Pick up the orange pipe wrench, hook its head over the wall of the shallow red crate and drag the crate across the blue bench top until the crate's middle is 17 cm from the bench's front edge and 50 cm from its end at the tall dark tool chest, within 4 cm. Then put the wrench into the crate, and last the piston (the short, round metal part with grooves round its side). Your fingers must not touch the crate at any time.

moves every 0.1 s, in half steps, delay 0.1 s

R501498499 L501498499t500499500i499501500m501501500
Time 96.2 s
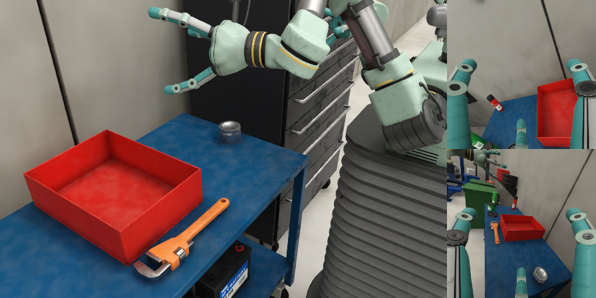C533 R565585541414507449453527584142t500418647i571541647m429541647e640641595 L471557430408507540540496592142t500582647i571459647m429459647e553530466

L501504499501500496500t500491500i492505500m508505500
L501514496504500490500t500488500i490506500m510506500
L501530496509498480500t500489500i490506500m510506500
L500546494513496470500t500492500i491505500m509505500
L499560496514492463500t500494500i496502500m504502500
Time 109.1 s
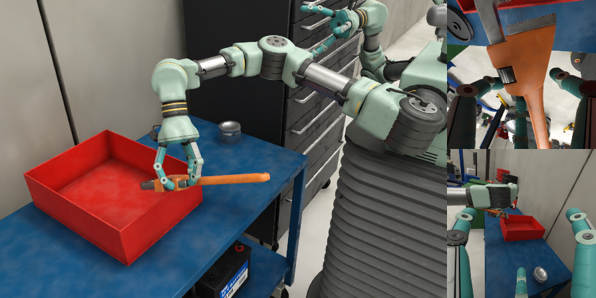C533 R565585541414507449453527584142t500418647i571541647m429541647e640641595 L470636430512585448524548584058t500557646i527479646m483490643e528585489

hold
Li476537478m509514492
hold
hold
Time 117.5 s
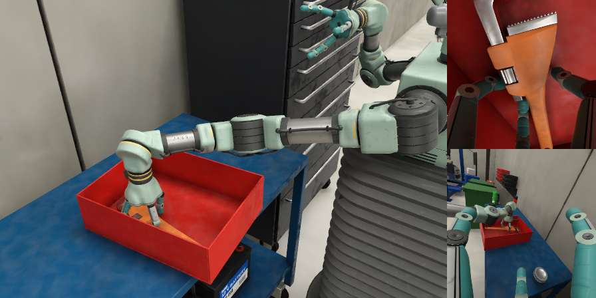C533 R565585541414507449453527584142t500418647i571541647m429541647e640641596 L441684446501600497543503590058t500559646i525480645m481493643e511623461

L504492499501500501500
L504496499t500476498i486517493m505506497
L503494500t500499500i499500500m501500500
Lt500502500i501500500m499499500
L503492500t500503500i503500500m498500500
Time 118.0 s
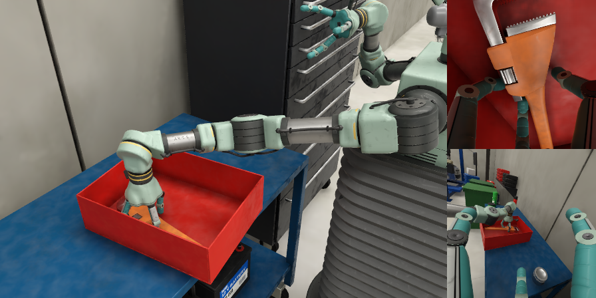C533 R565585541414507449453527584142t500418647i571541647m429541647e640641595 L441684446500600497543502590060t500560645i525478646m480491644e511624461

L503492500t500503500i504500500m497499500
Lt500506500i513496500m488493501
L506484500t500513500i528489500m469481502
L504468499t500514500i529488500m464477501
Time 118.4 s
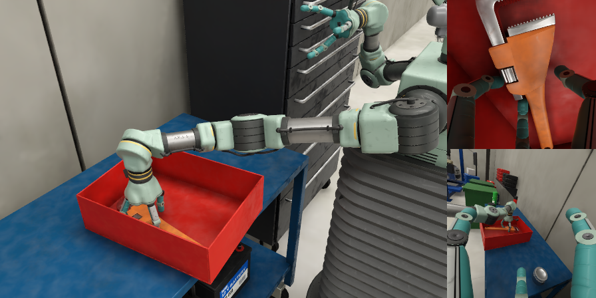C533 R565585541414507449453527584142t500418647i571541647m429541647e640641595 L441683446500600497543502590074t500565646i532476646m474488644e511623461

L504442499t500508501i520492500m474483501
L504414499t500500501
L504390499t500494501i502500500m497497500
L504376499t500493500
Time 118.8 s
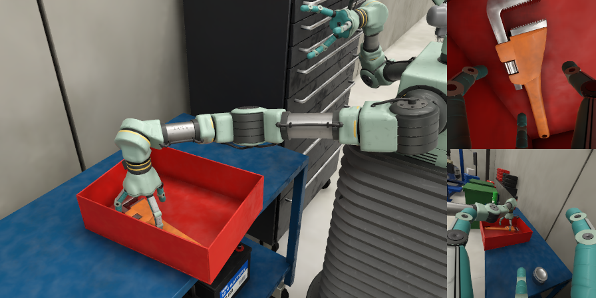C533 R565585541414507449453527584142t500418647i571541647m429541647e640641595 L441674446500600498543502590121t500575646i556467646m443468646e510619462

L504370499t500493500
L503368500t500495500
L503370497
L503372497t500498500
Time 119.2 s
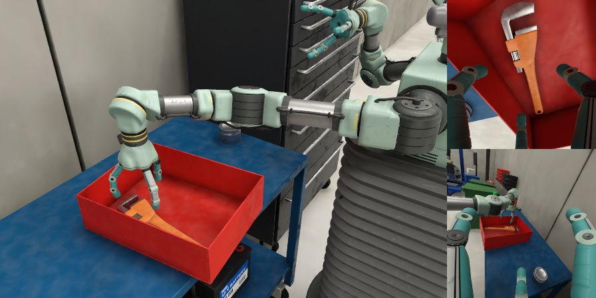C533 R565585541414507449453527584142t500418647i571541647m429541647e640641595 L441654446500600497543502590116t500567647i556467646m444467646e510606464

L503386497
L504408499
L504438499
hold
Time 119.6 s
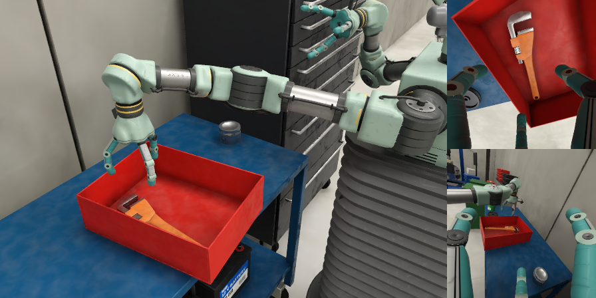C533 R565585541414507449453527584142t500418647i571541647m429541647e640641595 L441636446500600497543502590115t500565647i556467646m444467646e509593461

hold
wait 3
L503496500
L501494501500502503500
L497490503500504506500
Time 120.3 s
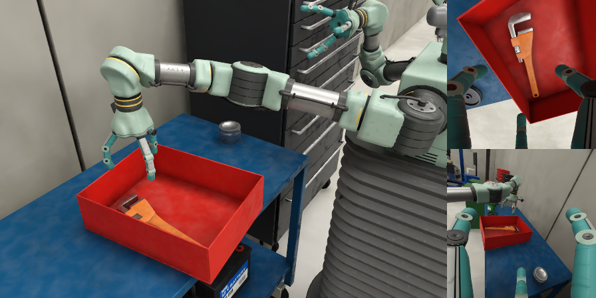C533 R565585541414507449453527584142t500418647i571541647m429541647e640641595 L441634446500600497543502590115t500565647i556467646m444467646e509590460

L493486507503508509500e496506499
L489482511503512511500e497510500
L484478515503514514500e499512501
L481472521504518518500e500512506
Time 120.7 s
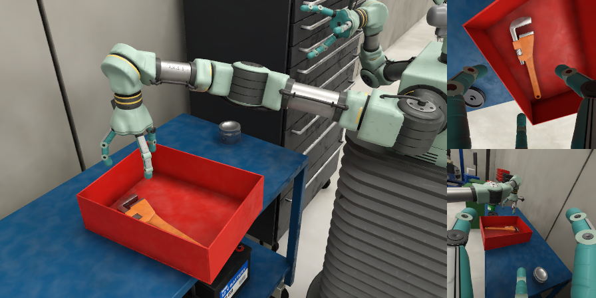C533 R565585541414507449453527584142t500418647i571541647m429541647e640641595 L440632447496600498546503589115t500565647i556467646m444467646e509591461

L477466528504522521500e499512504
L474458537504528524500e503514506
L473452547503532528500e500516508
L474448556501538530500e503516511
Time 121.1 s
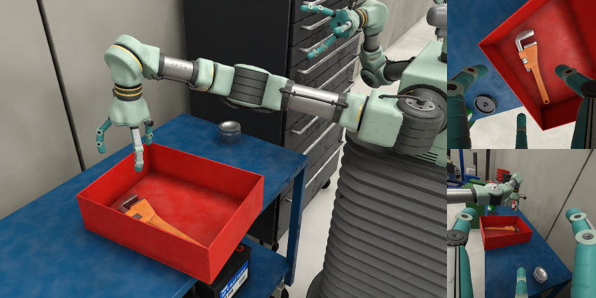C533 R565585541414507449453527584142t500418647i571541647m429541647e640641595 L435627452485599501555507583115t500565647i556467646m444467646e509592462

L476444569500544534500e501520516
L480440585498550535500e503522517
L485438599496556535500e507522518
L495438615494562537500e506526520
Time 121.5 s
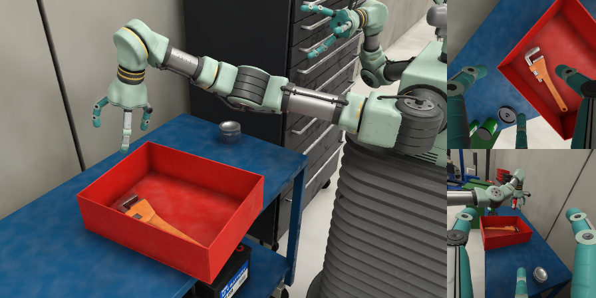C533 R565585541414507449453527584142t500418647i571541647m429541647e640641595 L430619462469595506570518569115t500565647i557467646m444467646e510596465

L506442629493568535500e507524521
Re499502499 L520446643490574535500e508528520
Re497502500 L536458656487580532500e510530521
Re497504500 L553470664484584530500e511532520
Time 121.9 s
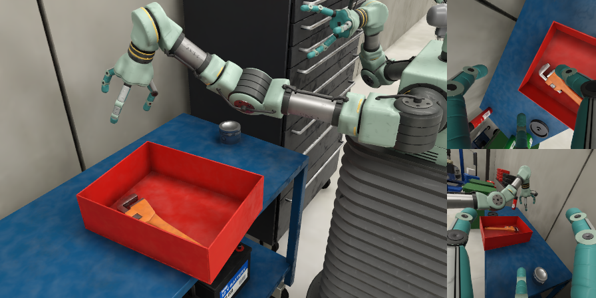C533 R565585541414507449453527584142t500418647i571541647m429541647e640641595 L429609482455588516585536539115t500565647i557467646m444467646e512600469

L570484670481588527500e513532521
L587498670481590524500e510530521
L602514669480592520500e511532517
L616532660479590515500e513534518
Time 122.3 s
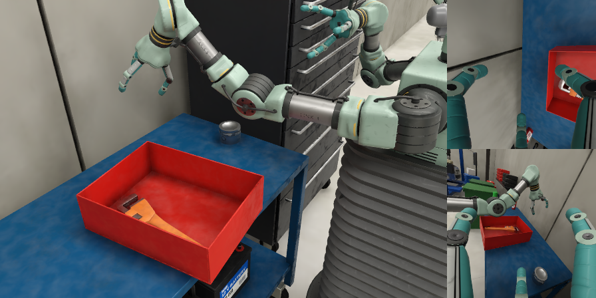C533 R565585541414507449453527584142t500418647i571541647m429541647e640641595 L438606510452583529585552493115t500565647i557467646m444467646e514605473

L626546648477590511500e515536516
L634558632477588508500e514534517
L639566615476584504500e515532516
L639572598477578500500e514530511
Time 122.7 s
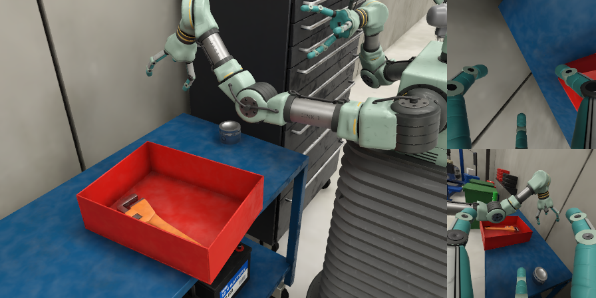C533 R565585541414507449453527584142t500418647i571541647m429541647e640641595 L457612535463584540566554447115t500565647i557467646m444467646e517611477

L637576581479572498500e513528513
L628574564480566494500e514526511
L617570547482560493500e513522513
L604562535484552493500e510518510
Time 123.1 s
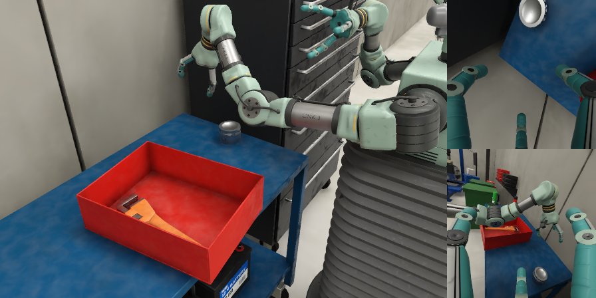C533 R565585541414507449453527584142t500418647i571541647m429541647e640641595 L480625551479589540537545419115t500565647i557467646m444467646e519616479

L589554522486544494500e508516509
L573544515489536494500e510514510
L557534506492526494500e507510510
L538520502493518496500e508508506
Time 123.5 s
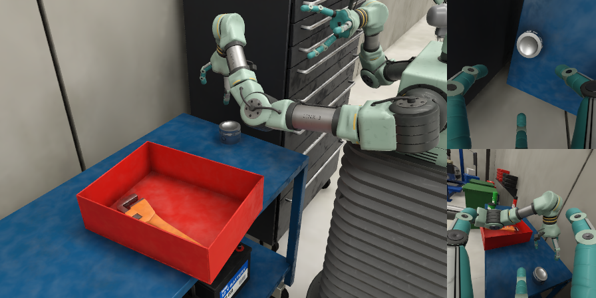C533 R565585541414507449453527584142t500418647i571541647m429541647e640641595 L495635556492593536515537408115t500565647i557467646m444467646e520619480

L521510499e506504503
L509502497499504499500e503498506
hold
hold
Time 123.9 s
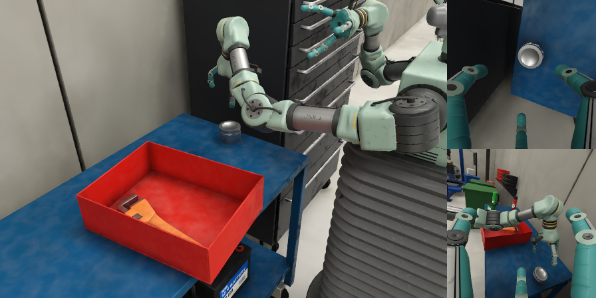C533 R565585541414507449453527584142t500418647i571541647m429541647e640641595 L500638557497594534508534406115t500565647i557467646m444467646e521620480

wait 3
L500496494
hold
L500496494
hold
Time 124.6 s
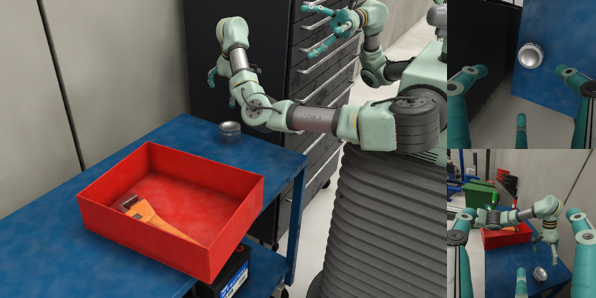C533 R565585541414507449453527584142t500418647i571541647m429541647e640641595 L500638557497594534508534406115t500565647i557467646m444467646e520620480

hold
L500514497
L501536499
L501570504
L501598507
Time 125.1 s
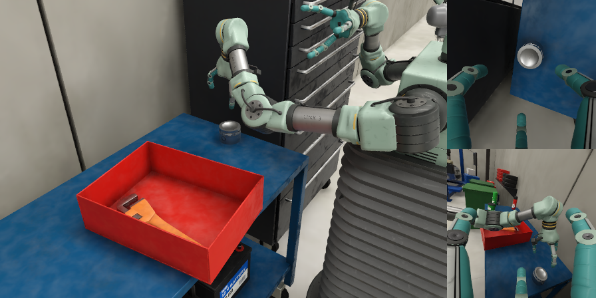C533 R565585541414507449453527584142t500418647i571541647m429541647e640641595 L500640557497594534509534406115t500565647i557467646m444467646e521621480

L501618510
L501624510
L501612510
L503594509
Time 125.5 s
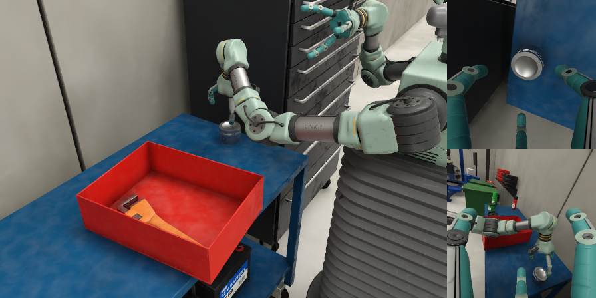C533 R565585541414507449453527584142t500418647i571541647m429541647e640641595 L500657559497594534509534406115t500565647i557467646m444467646e524632479

L501578507
L501566507
L500558506
L500548506
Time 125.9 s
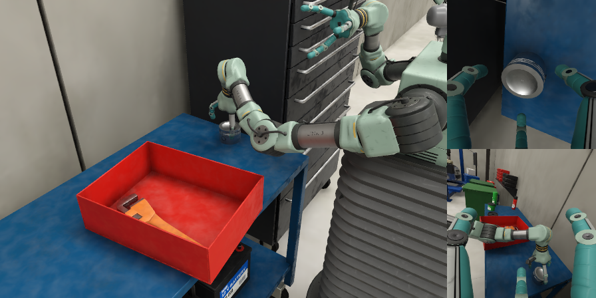C533 R565585541414507449453527584142t500418647i571541647m429541647e640641595 L500672561497594534509534406115t500565647i557467646m444467646e527639479

L500532503
hold
hold
hold
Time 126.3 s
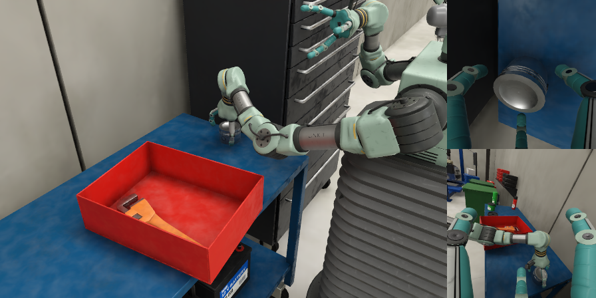C533 R565585541414507449453527584142t500418647i571541647m429541647e640641595 L499679562497594534508534406115t500565647i557467646m444467646e529642479

L503496497
hold
Lt500492500i492505500m508505500
Lt500489500i489507500m511507500
Lt500489500i489506500m511506500
Lt500493500i489506500m511506500
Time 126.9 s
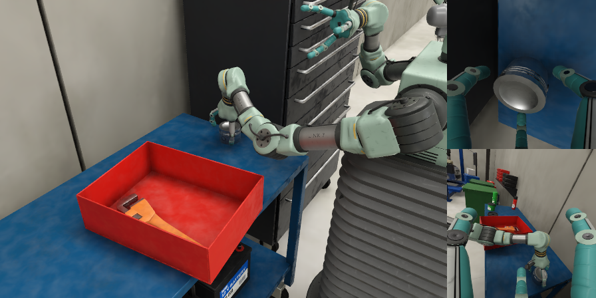C533 R565585541414507449453527584142t500418647i571541647m429541647e640641595 L500679562497594534508534406102t500559647i551470646m449471646e529642479

Lt500496500i489506500m511506500
Lt500496500i490506500m511506500
Lt500494500i498502500m510506500
Lt500492500i501499500m499500500
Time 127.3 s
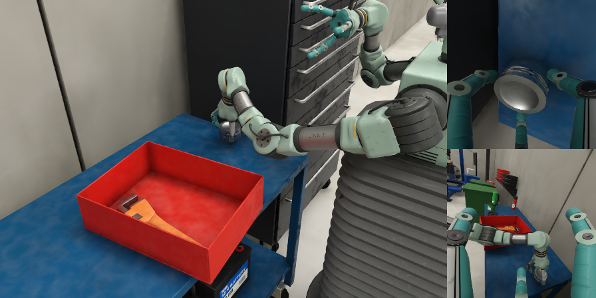C533 R565585541414507449453527584142t500418647i571541647m429541647e640641595 L500679562497594534508534406081t500552647i541476647m460477646e529642479

Lt500495500i492504499m507504499
Lt500482497i473515493m524514493
Lt500470492i459524482m540523482
Lt500466489i456525478m543524478
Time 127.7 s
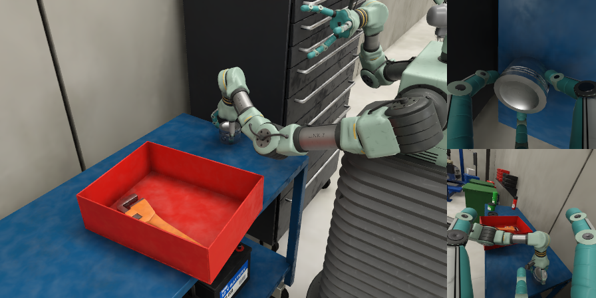C533 R565585541414507449453527584142t500418647i571541647m429541647e640641595 L500679562497594534508534406076t500548647i539477647m462479647e529642479

hold
Li457525479
Lt500467490
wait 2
L501478493
L503454492m543522479
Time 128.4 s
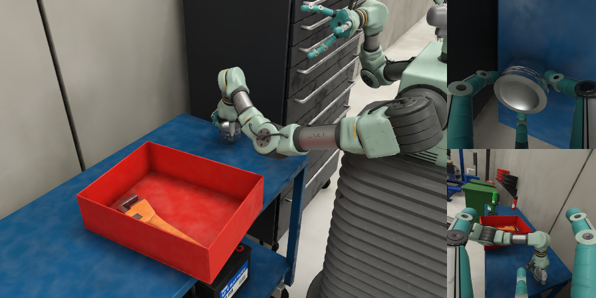C533 R565585541414507449453527584142t500418647i571541647m429541647e640641595 L500679562497594534508534406074t500547646i539477646m462479646e529642479

L501418487
L502388484
L502364482
L502352476e476428513
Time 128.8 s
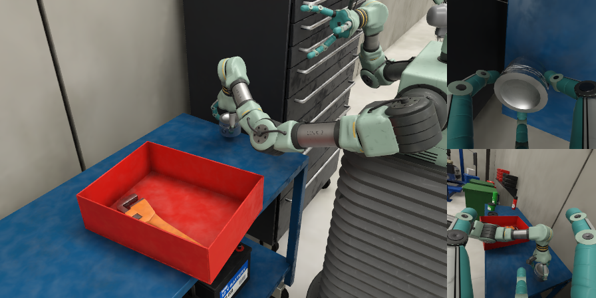C533 R565585541414507449453527584142t500418647i571541647m429541647e640641595 L500667560497594534509534406073t500547646i539478646m463480646e527638479

L499352465500496500500i456524479m542520480e470426501
L493362445499490499500
L484390415496478499500
L477422388494466497500e431444410
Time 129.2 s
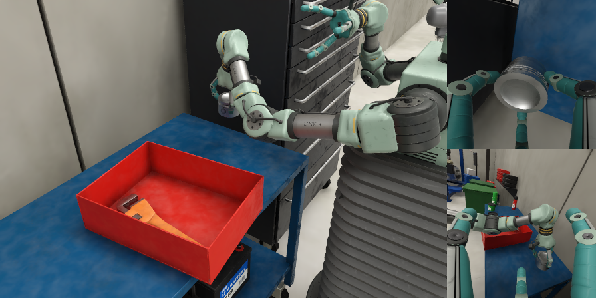C533 R565585541414507449453527584142t500418647i571541647m429541647e640641595 L499645555496594534511534407073t500547646i539478646m463480646e522628479

L470456367493456496500e427456381
L467478356493452496500m543519480
L467492353493450496500
L466498351494450497500
